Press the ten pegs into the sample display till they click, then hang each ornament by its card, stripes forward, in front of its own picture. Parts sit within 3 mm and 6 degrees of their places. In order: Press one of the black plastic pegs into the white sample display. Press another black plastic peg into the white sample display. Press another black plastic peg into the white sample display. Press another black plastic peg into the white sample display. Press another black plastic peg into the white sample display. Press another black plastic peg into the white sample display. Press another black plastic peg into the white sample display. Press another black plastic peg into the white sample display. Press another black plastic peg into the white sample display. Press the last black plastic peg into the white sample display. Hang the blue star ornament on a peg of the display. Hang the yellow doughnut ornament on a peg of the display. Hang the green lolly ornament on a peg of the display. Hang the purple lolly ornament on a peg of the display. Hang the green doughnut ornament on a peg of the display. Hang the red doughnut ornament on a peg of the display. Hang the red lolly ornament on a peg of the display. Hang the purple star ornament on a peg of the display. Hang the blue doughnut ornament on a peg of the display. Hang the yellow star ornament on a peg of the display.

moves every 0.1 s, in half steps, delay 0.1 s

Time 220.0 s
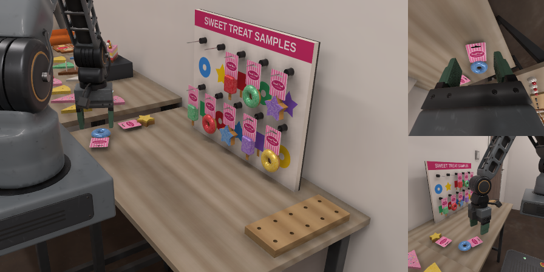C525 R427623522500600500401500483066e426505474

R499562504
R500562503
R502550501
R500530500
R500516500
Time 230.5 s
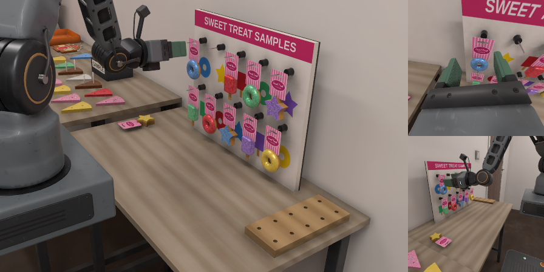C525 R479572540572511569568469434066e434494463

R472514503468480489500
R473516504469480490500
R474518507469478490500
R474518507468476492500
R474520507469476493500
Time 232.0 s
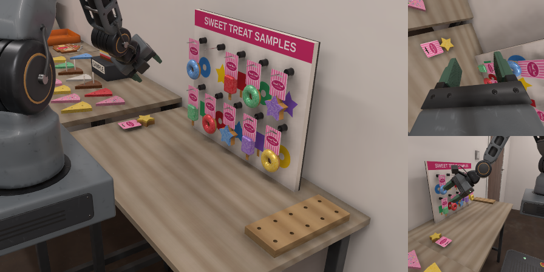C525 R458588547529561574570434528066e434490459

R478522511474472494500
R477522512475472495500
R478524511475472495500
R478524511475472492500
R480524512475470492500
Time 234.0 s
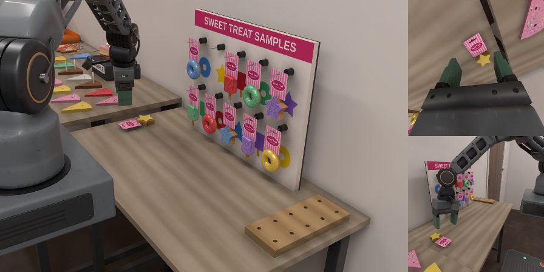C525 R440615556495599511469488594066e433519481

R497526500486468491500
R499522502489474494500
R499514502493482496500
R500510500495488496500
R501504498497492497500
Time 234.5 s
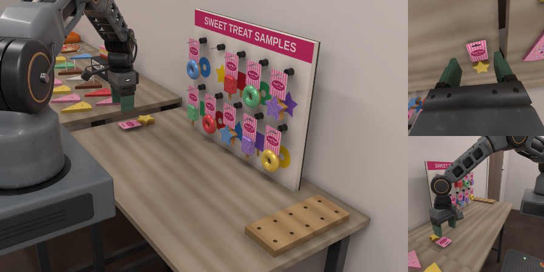C525 R439621557499600501448499585066e431527484

hold
R500500500
hold
hold
R500512500
R500528503
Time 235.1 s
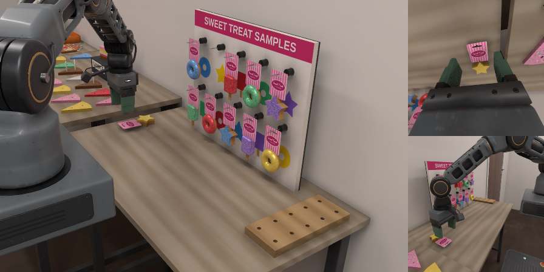C525 R439621556500600500446500584066e431528485

R502550504
R500562503
R502560501502502501500
R500550500
R502532501
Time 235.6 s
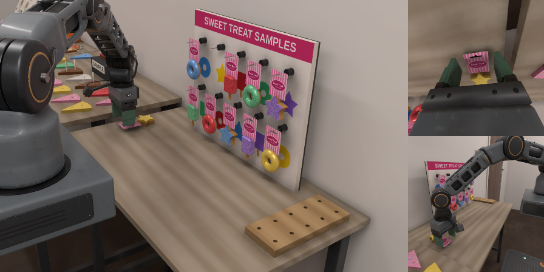C525 R439635557500600500446500584066e432539487

R500516500
R500506500
hold
hold
R500498500500500500463
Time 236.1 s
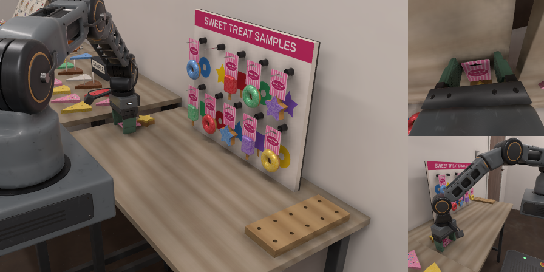C525 R439638557500600500446500584066e432541487

hold
hold
hold
hold
hold
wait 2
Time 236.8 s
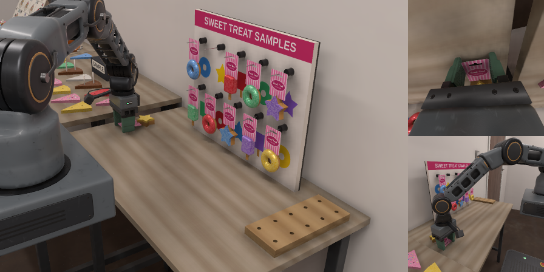C525 R439638557500600500446500584045e432541487

hold
hold
hold
hold
R500494500
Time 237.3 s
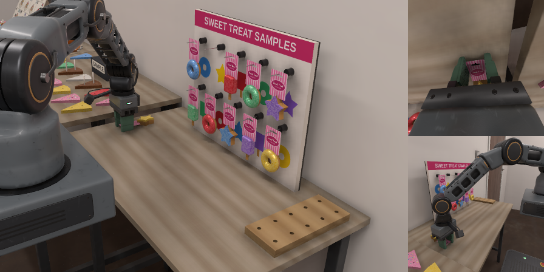C525 R439638557500600500446500584033e432541487

R500486500
R500476500503506500500
R501470498504512501500
R504464498507520504500
R507462495509528505500
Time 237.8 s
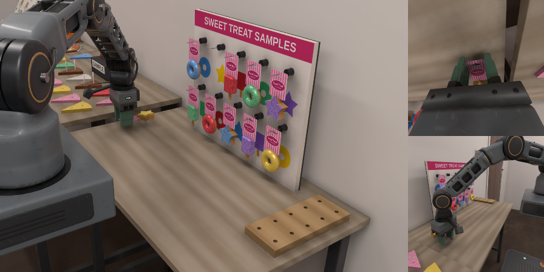C525 R440632557499600504454496588033e432534486

R508460494513532506500
R510462490515534507500
R515464489515536507500
R517466488516536506500
R516466487516534506500
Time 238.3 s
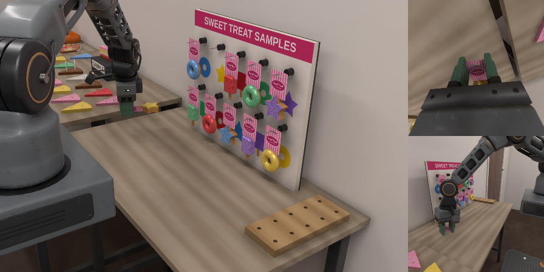C525 R443622555496598518484482597033e434519481

R517466486516534506500
R520468485519534505500
R523468485520534504500
R522468482520534504500
R522468482519534502500
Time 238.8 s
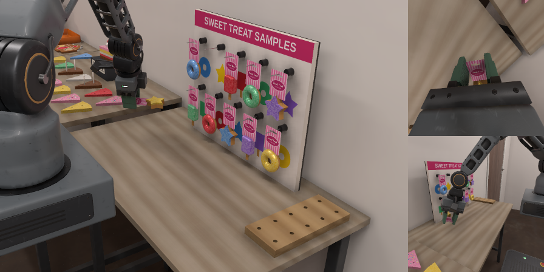C525 R448614551501593536516465592033e436507474

R524470484519534502500
R525470482520534504500
R527470480522534505500
R527468480522532505500
R527470480522532505500
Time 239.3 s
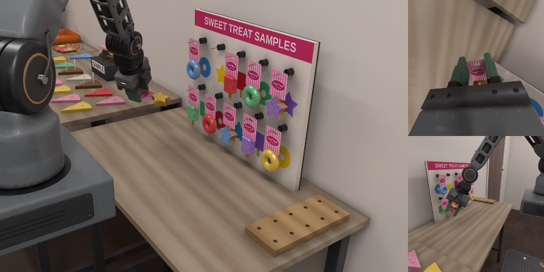C525 R454605546511585551544449574033e437498467

R527472480522530505500
R527472480523530506500
R527470483525530505500
R528472482525528505500
R528472482525528505500
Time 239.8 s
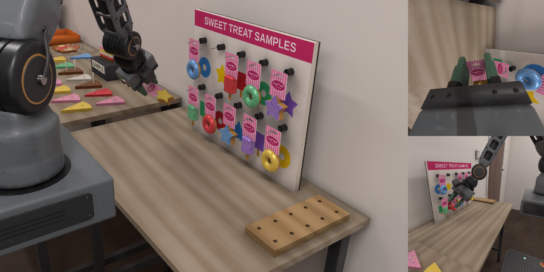C525 R461597541523573564564439547033e437492461

R528472482526528506500
R528472482527526504500
R528472482527526504500
R528472482527526504500
R528474482527526504500
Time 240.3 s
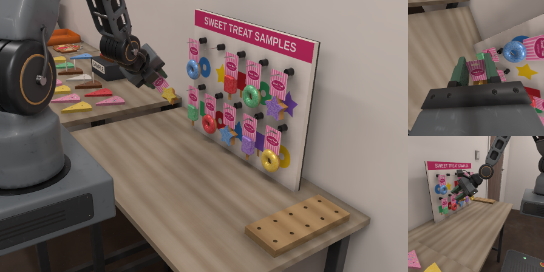C525 R469590536537557573574435514033e438489457

R528474482527526504500
R528474482526526506500
R528474482528526507500
R530474483529526506500
R530474483529524506500
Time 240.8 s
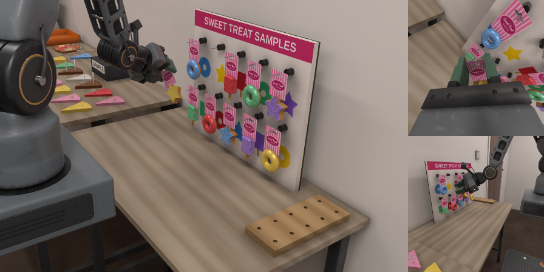C525 R476583531552540575577440479033e438488455

R531474484531524507500
R531474484531524507500
R530476486529522509500
R530476486529522509500
R531478487532522508500
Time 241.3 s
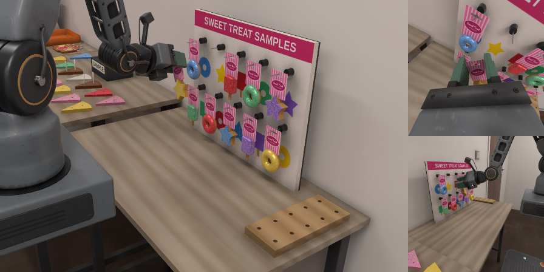C525 R484576526565524572573456448033e439488455

R530478489532520508500
R532480490532520508500
R535480492532520508500
R534482497532518508500
R534484500532516508500
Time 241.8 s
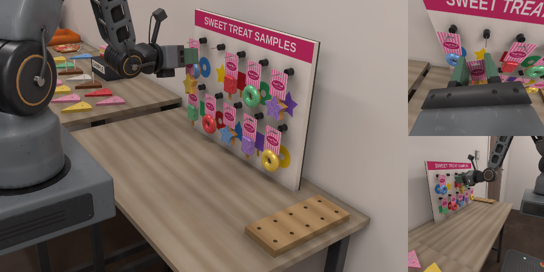C525 R493571524576509564564480426033e441490457

R530488501531514507500
R525492505525512505500
R517496504517508504500
R512496505513504503500
R506498502507502501500
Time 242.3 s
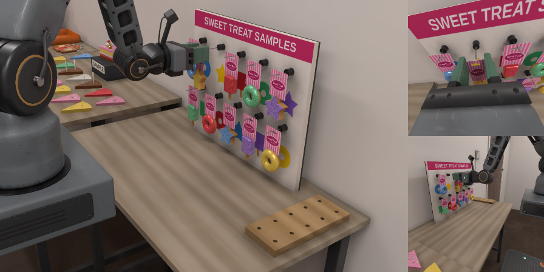C525 R499569525582500558558499418033e444493460

hold
hold
hold
R502498501501502498500
R505498504501502496500
R507500504
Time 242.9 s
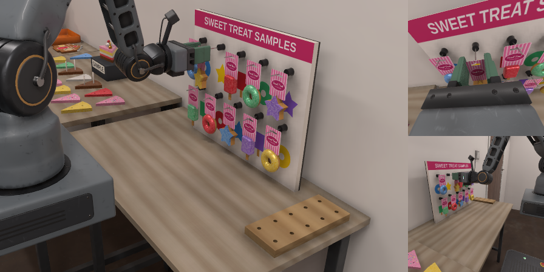C525 R500568526582498557557500418033e444494461

R507500504
R509500505
R509500508
R512500510
R515500510
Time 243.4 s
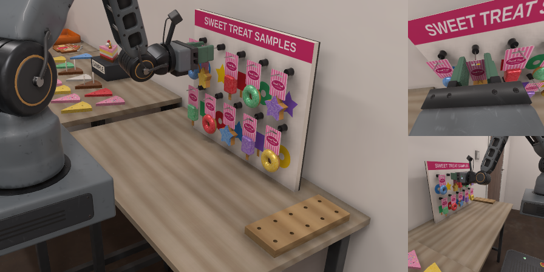C525 R502568527582498557557499418033e445495461

R515500510
R515500510
R512500507
R509500508
R505500504
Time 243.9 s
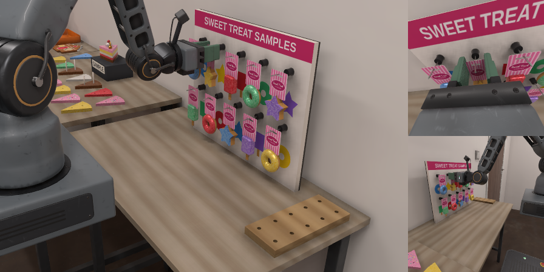C525 R506568530582498557557499418033e447497462

hold
hold
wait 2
R500502500501500498529
hold
R500502500500500500500
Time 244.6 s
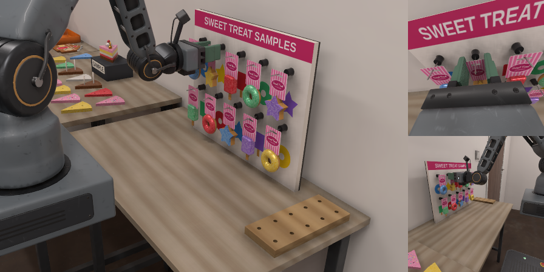C525 R506569530582497557557499418033e447497462

hold
hold
hold
hold
hold
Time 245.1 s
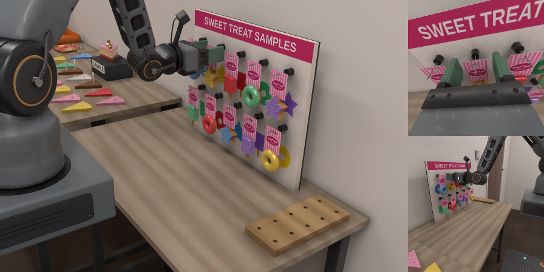C525 R506569530582497557557499418062e447497462

R498498499
R492498494
R480500486
R465506476
R453512466
R440528456
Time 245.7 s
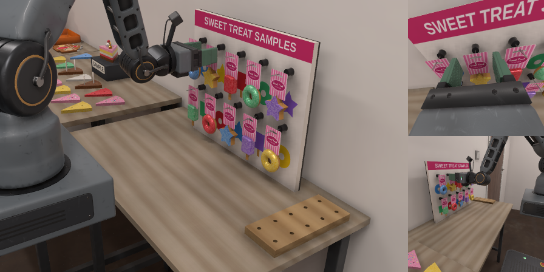C525 R499570525582498557557499418062e444495462

R436544452499500502532
R439564458
R447578464500500503500
R459580471
R468572476
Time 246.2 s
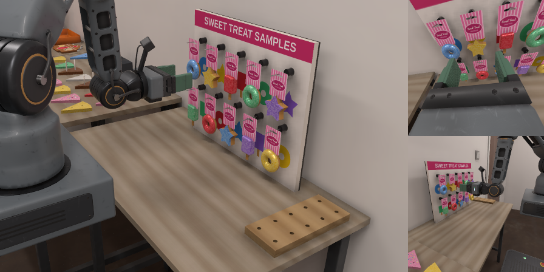C525 R484587515582499557557500418079e439504471

R480554483499500502500
R488536490
R494518495
hold
hold
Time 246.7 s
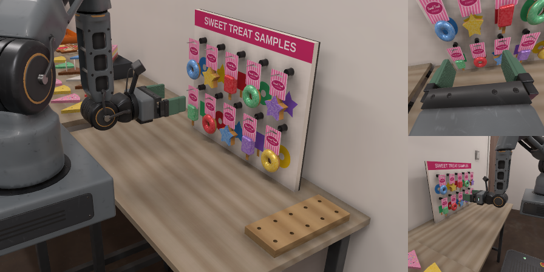C525 R480595512582500557557500418094e438511476

hold
hold
hold
hold
hold
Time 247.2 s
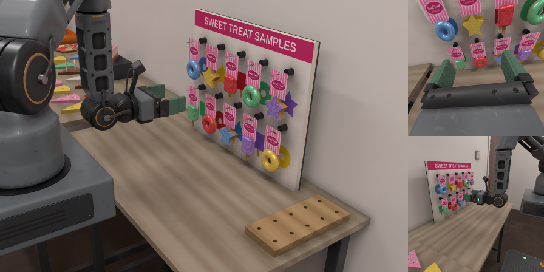C525 R481595512582500557557500418094e438511476

hold
hold
hold
hold
hold
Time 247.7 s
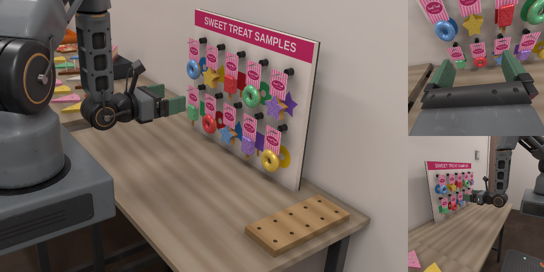C525 R481595512582500557557500418094e438511476

done
